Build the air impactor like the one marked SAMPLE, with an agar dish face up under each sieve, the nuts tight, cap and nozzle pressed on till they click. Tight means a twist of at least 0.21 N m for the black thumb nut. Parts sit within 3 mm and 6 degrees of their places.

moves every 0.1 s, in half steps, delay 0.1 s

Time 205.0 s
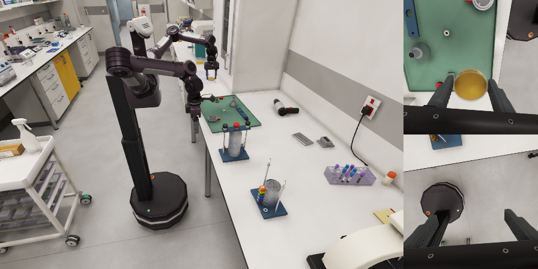C537 R490654474499600500513500401110e421564449 L518661653500600501401500484056e446580671

hold
hold
hold
B503496495
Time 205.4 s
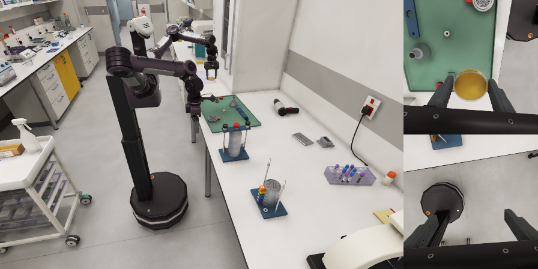C537 R490654474500600500513500401110e421564449 L518661653500600500401501484056e446580671

B507490485
B512483474
L503498490501500502500 B517476464
B521469455
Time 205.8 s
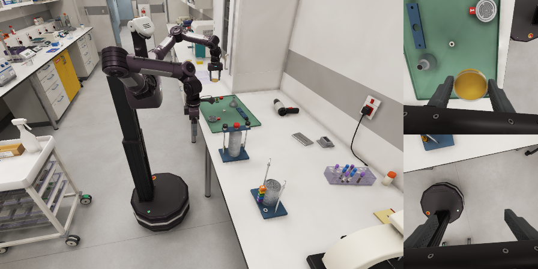C537 R489654462500600500505500400110e419564441 L530661639500600500400500491056e461580660

B524463447
B528457439
B530453433
B531450429
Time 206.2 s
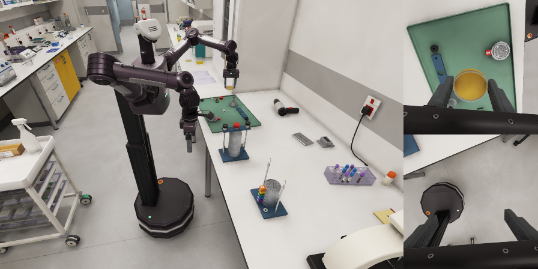C537 R484654430499600500487500401110e410564422 L557661596500600500400500510056e491580631

B533447424
B534446422
B534445421
L496498500 B534445422
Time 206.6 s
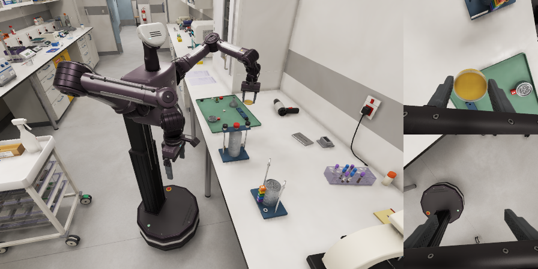C537 R468654390499600500464500407110e394564401 L578661535500600500406500533056e522580584

B533447425
B532450428
B529454433
B527459440
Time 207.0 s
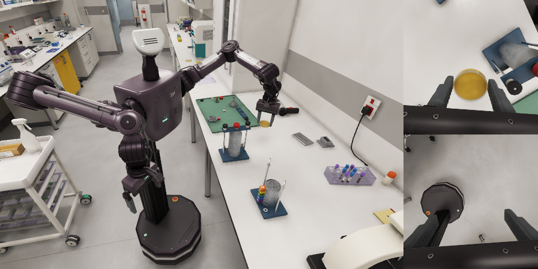C537 R444654357500600501444500417110e375564384 L584661474500600500415500553056e541580535

B524464447
B520470456
B516476465
B512483475
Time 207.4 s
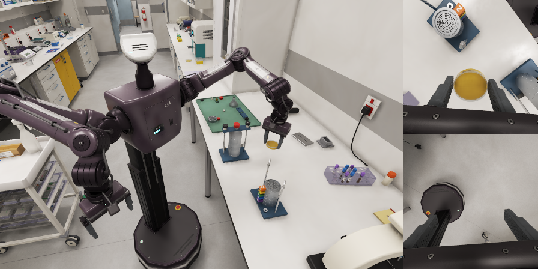C537 R428654341500600501434501425110e364564378 L581661439500600500423500563056e546580508

B507490485
hold
hold
hold
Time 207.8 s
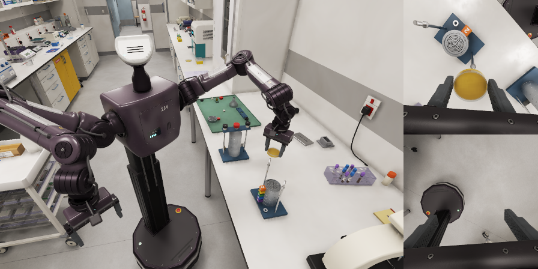C537 R423654338500600501431500427110e359564375 L579661429500600500425500566056e547580496

hold
hold
hold
hold
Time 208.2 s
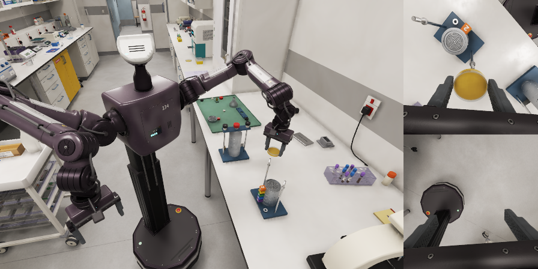C537 R423654338500600500431500427110e359564375 L580661429500600500425500566056e547580496

hold
hold
hold
L499500492
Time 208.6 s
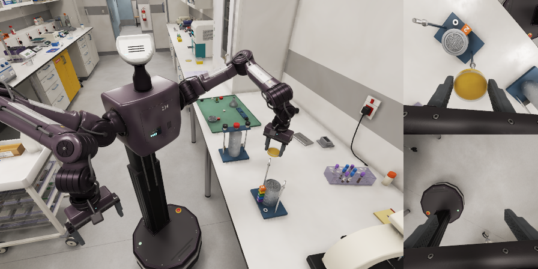C537 R423654338500600500431500427110e359564375 L579661429500600500425500566056e547580496

L499500475
L498504449
L498512432500502500500
L498530432
